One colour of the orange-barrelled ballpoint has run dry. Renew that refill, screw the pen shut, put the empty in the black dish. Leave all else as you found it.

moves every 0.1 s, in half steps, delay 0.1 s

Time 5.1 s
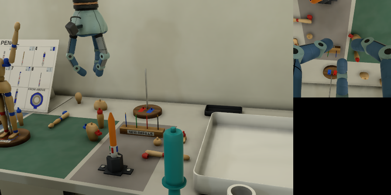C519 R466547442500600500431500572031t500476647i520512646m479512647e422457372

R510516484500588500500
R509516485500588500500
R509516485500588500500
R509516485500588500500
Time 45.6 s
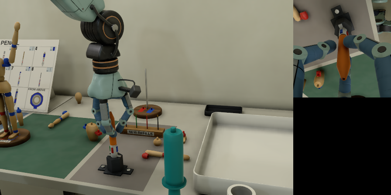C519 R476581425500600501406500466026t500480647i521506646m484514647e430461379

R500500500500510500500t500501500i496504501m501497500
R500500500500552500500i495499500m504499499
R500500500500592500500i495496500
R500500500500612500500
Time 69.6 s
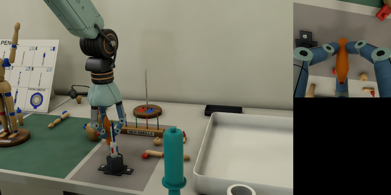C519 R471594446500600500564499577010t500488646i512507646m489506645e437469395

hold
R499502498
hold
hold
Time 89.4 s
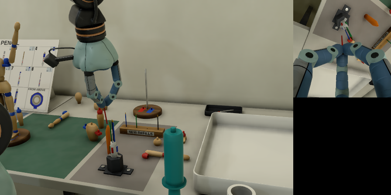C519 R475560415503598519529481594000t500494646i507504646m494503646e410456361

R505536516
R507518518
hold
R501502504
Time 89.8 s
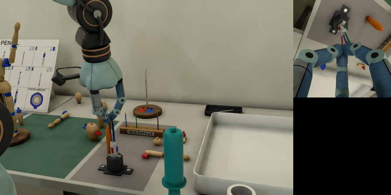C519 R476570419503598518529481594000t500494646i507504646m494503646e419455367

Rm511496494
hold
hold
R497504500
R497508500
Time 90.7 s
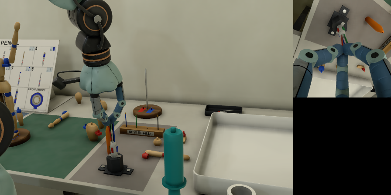C519 R476572419503598519530481594000t500494646i507504646m494504646e420455367

R501506502
R501506502
R503506500
R503506500
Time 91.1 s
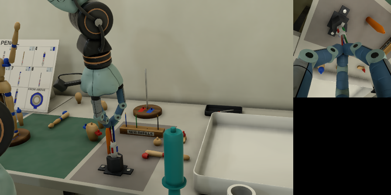C519 R476573420503598519530481594000t500494646i507504646m494504646e422455368

R501506502
hold
hold
R500502503496500501500
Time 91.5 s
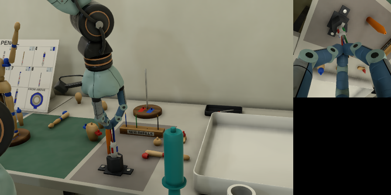C519 R476574420503598519530481594000t500494646i507504646m494504646e423455369

R502504506491500502500
R503506507490500503500
R502506506491500502500
R500508503
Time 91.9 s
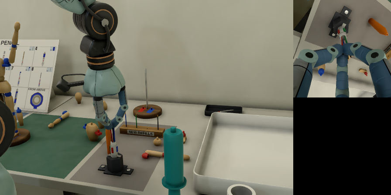C519 R476575421502599512530488595000t500494646i507504646m494504646e427455371

R501508502
hold
hold
R500506503
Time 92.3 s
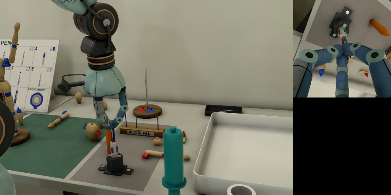C519 R477575421502599512530488595000t500494646i507503646m494504646e427455372

R498508504
hold
hold
R500502500
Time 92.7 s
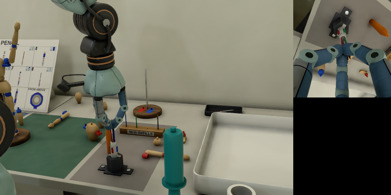C519 R476575421502599512530488595000t500494646i507503646m494503646e427455372

R500498500t500504498i491497495m509497495
Rt500501499i497499498m503499498
R500500503t500499500i501500500m499500500
Rt500497500i503501500m497502500
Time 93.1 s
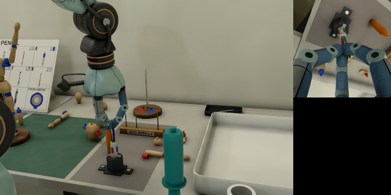C519 R476575421502599512530488595000t500493646i507503646m493504646e427455371

Rt500495500i504503500m496503500
Rt500492500i507505500m494505500
Ri507506501m493506501
Ri504504501m494506501
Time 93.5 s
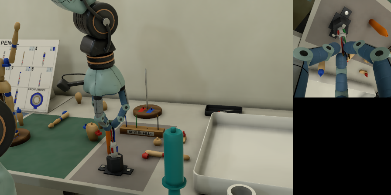C519 R476575421502599512530488595013t500486646i513507646m487506646e427455371

Ri501501501m496505501
Ri499499500m499501500
R500498500i499499500m501499500
R500488497m502498500
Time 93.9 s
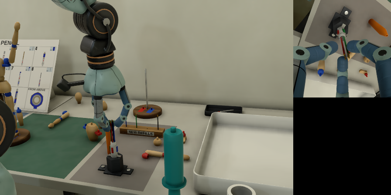C519 R476575421502599512530488595018t500484646i514508647m484510647e427455371

R499476496t500493501i506503500m496502500
R497468497
R496466498498500501500i505503500
R480460511498504501500t500498500
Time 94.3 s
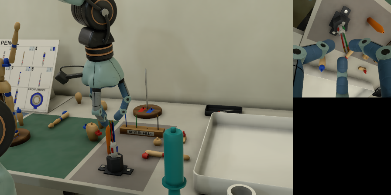C519 R476570421502599512530488595027t500478647i519510647m482511647e424455369

R463460527498510501500
R453482556495520504500
R459510582494530505500
R486540591493536503500
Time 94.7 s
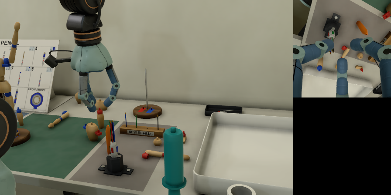C519 R468564429501600509540492591029t500477647i520511647m480512647e424455363

R510556582493538503500
R521562560494538505500
R522558536495534504500
R514542517497526500500
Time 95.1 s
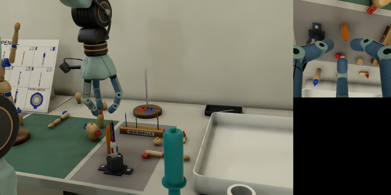C519 R470575444500600502564498577029t500477647i520511647m480512647e438457382

R505528506497516500500
R501514502500508500500
hold
hold
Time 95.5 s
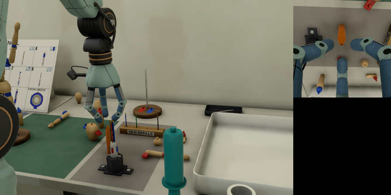C519 R471580446500600501572499569029t500477647i520511647m480512647e442459389

hold
R502518499
R502540499
R502558499
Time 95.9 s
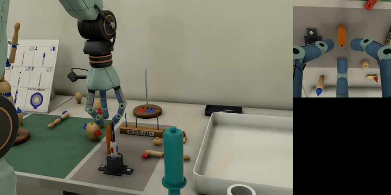C519 R471583446500600501572499569029t500477647i520511647m480512647e442459390

R501566502
R500562500
R500550500t500506500i496498500m504497500
R500534500
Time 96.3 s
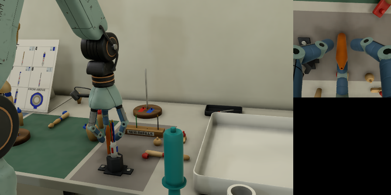C519 R471596446500600501572500570029t500477647i520511647m480512647e447463399

R500520500t500506500i496498500m504497500
R500508500t500506500i495497500m505497500
R500502500t500506500m505498500
Rt500506500i495497500m505498500
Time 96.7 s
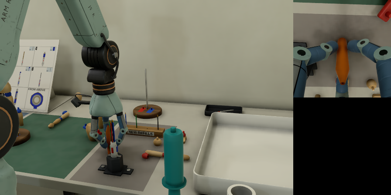C519 R471600446500600501572499570016t500485647i515508647m485508647e449465403

Rt500501500i497499500m501500500
Rt500506496i491495495m508494495
Rt500513492i484490489m516489489
Rt500515491i481489487m519488487
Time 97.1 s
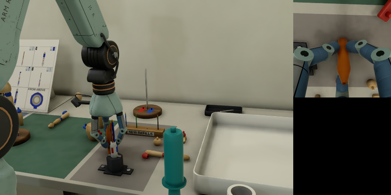C519 R471600446500600501572499570012t500488647i512507647m487507647e449465403

Rt500512494i486492491m516492491
R500498500
R500482500
R500460500500498500500i486491492
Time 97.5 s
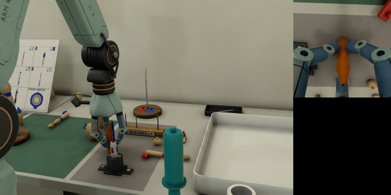C519 R471600446500600501572499570010t500488646i512507646m488507646e449465403

R500430497500488500500
R502404493500474500500
R506388482500452500500t500512494i485491491m516491491
R509384467497434500500t500514493i483490489m518489489
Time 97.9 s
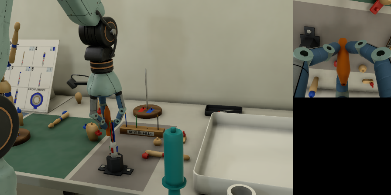C519 R471583445500600501561499579011t500488646i512507646m488507646e443460392

R514388447497420500500t500516491i481489487m520488487
R517406432497414500500i480488487
R521438424500416500500m521488486
R519474428498424501500
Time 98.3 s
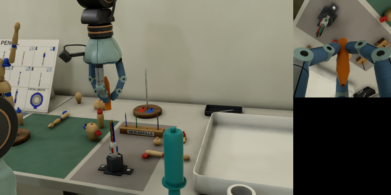C519 R475561433500600502506498600010t500488646i512507646m488507646e432455373

R514500450497442500500
R508514475499462498500
R504514489499482498500
R502506496497494500500
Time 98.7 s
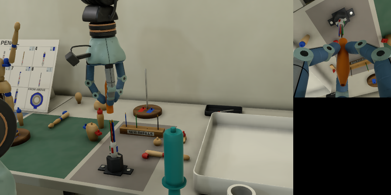C519 R477561423500600502468499595010t500488646i512507646m488507646e425455368

hold
hold
R499512498499500498500
R499524498
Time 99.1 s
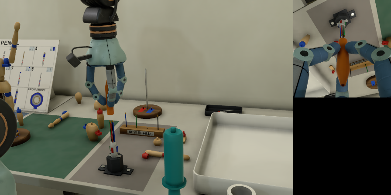C519 R477561423500600500468500595010t500488646i512507646m488507646e426455369

R500534500
R500542500
R500552500
R500558500
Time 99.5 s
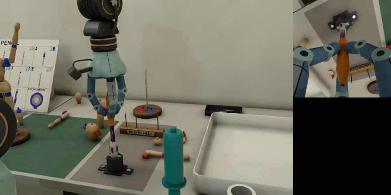C519 R477569423500600500467500595010t500488646i512507646m488507646e429455372

R500548500
R500532500
R500516500
hold
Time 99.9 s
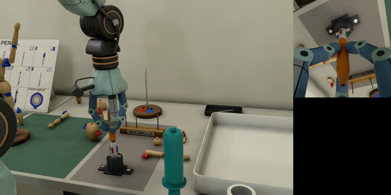C519 R477578423500600500467500595010t500488646i512507646m488507646e434456377

hold
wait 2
R500502500
R500504500
R500508500
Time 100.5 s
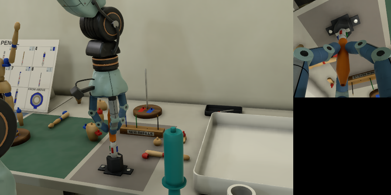C519 R477579423501600500468500595010t500488646i512507646m488507646e434456378

R500508500
R500508500
R500508500
R500510500
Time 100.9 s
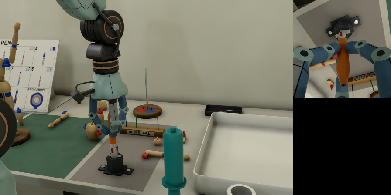C519 R477581423501600500468500595010t500488646i512507646m488507646e435456379

R500508500
R500498500
hold
hold
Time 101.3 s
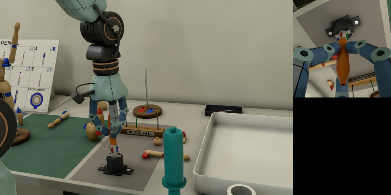C519 R477581423501600500468500595010t500488646i512507646m488507646e436456379

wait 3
R497500500500550500500
R497500500500598500500
R497500500502616499500
R497500500503616500500
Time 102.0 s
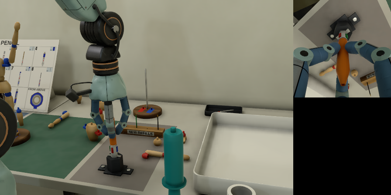C519 R477581423501600500503500600010t500488646i512507646m488507646e436456379

R497500500501618502500
R497500500501616502500
R497500503500616500500
R497500503500618500500
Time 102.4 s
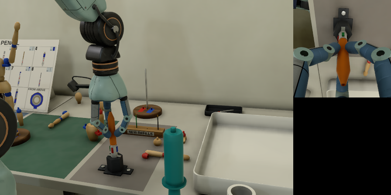C519 R477581423500600500578500563010t500489646i512507646m488507646e436456379

R497500503500618500500
R498500501500616500500
R498500501503616500500
R500500503503616500500
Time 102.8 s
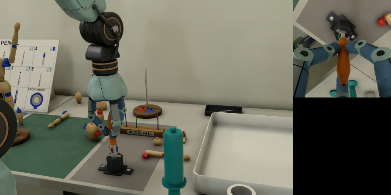C519 R477581423500600500598500479010t500489646i512507646m488507646e436456380

R500500503500618500500
R500500503500618500500
R500500503500616500500
R501500502500616500500t500512494i484491491m515490491
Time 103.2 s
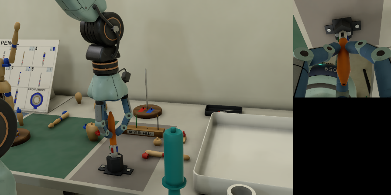C519 R477581424500600500547500412010t500489646i512507646m488508646e436456380

R501502502500618500500t500504498i494497497m505496497
R501500502500608500500t500499500i501501500m499500500
R500500500500568500500t500497500i502502500m497502500
R500502500500524500500t500496500i503502500m496502500
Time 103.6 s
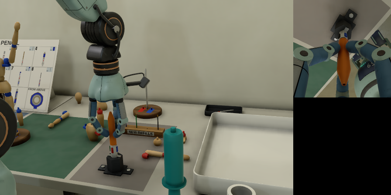C519 R477581424500600500464500407012t500488646i514508647m488508646e436456380

hold
Rm499500500
R500500500500492500500t500497500
R500500500500450500500m499500500
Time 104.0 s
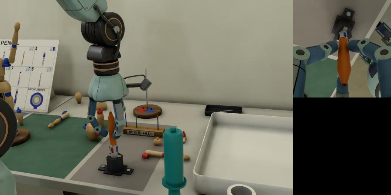C519 R477582424500600500455500411019t500484646i516509647m484510646e436456380

R499500498500406500500
R499500498500386500500t500498500
R499500498500384500500
R500500500500384500500
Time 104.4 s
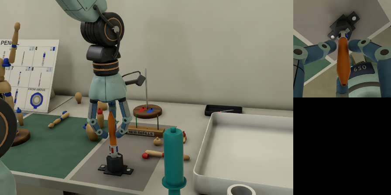C519 R477582424500600500511500401022t500481646i517509647m484510646e436456380

R500500500500382500500
R500500500500382500500
R499500498500382500500
R502500499500384500500
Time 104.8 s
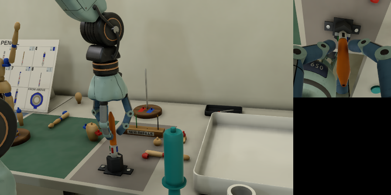C519 R477582424500600500583500444023t500480646i517509647m483510646e436456380

R502500499500384500500
R500500500500382500500
R500498500500384500500
R500500500499384498500
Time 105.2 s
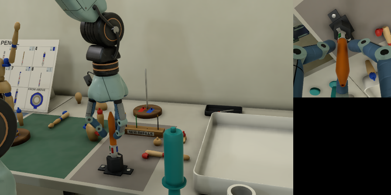C519 R477582423500600501596500529023t500480646i517509647m483510646e436456380

R500500500499382498500
R500500500500382500500
R500500500500386500500
R500500500499384498500
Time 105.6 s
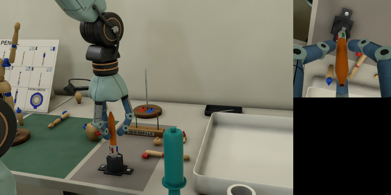C519 R477582423500600501539499592023t500480646i517509647m483510646e436456379

R500500500499380498500
R500500500498382501500
R500500500498384501500
R500500500500382500500
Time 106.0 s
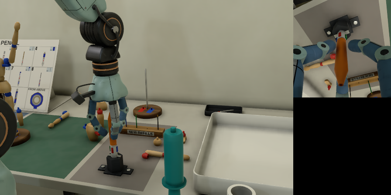C519 R477582423500600501455500589023t500480646i517509647m483510646e436456380

R500500500500382500500
R500500500499382498500
R500500500499384498500t500504500i496498500m504498500
R500500500500384500500
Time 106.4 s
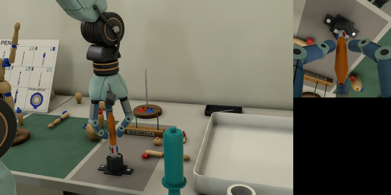C519 R477582423500600500402500522023t500480646i517509647m483510646e436456380

R500500500500392500500t500504500i495498500
R500500500500432500500t500504500i495497500m504497500
Rt500499500i500499500
Rt500499500m504497500
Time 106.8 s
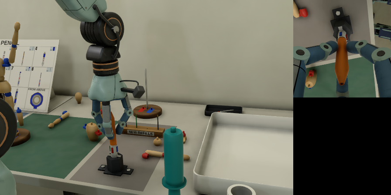C519 R477582423500600500412500452014t500484647i513508647m487508646e436456380

R500500500500500500500t500505498i493495496m505497497
Rt500513495i484490491m513493492
R500500500500508500500t500511495i485491492m512493492
R500500500500548500500t500511495i486491492m512493492
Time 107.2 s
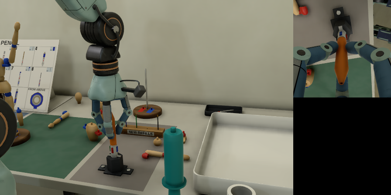C519 R477582423500600500413500451011t500485646i511508647m489506646e436456380

R500500500500592500500t500512494i484489490m514491491
R500500500500614500500t500514492i482488488m516490489
R500500500500618500500t500516491i480487486m518489487
R500500500500616500500t500518490i478485484m520488485
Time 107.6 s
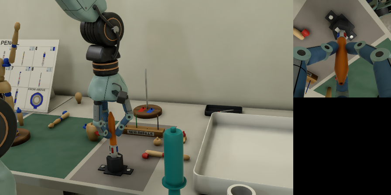C519 R477582424500600500401500517010t500485646i511508646m490506646e436456380

R500498500500616500500t500519490m521488485
R500498500502618499500
R499500498502618499500
R499498498501618502500
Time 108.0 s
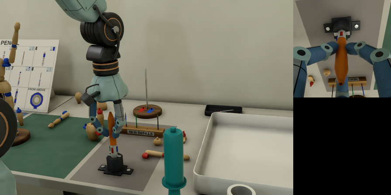C519 R477582424501600500449500586010t500486646i510508646m490506645e436456380

R499498498501618502500
R499500498500618500500
R497498500500618500500
R497498500501616502500i479483484
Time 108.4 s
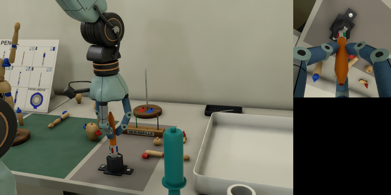C519 R477582424501600500534500594010t500486646i510508646m490506646e436456380

R497500500501616502500
R497500500500618500500
R497498500500616500500
R497498500500618500500
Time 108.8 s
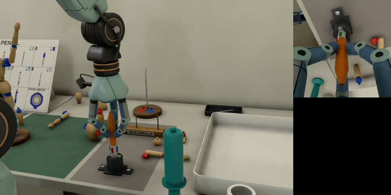C519 R477582423500600500594500534010t500486646i510508646m490507646e436456380

R496500501500618500500
R497500503502618499500
R498498501502616499500
R498498501501618502500
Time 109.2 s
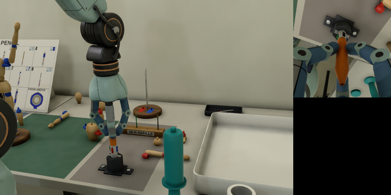C519 R477582423501600500586500449010t500486646i510508646m490507646e436456380

R500500503501616502500i479482483
R500500503500618500500
R500498503500616500500t500514493i483487488m515490490
R500498503500618500500t500505498i494495497m505496497
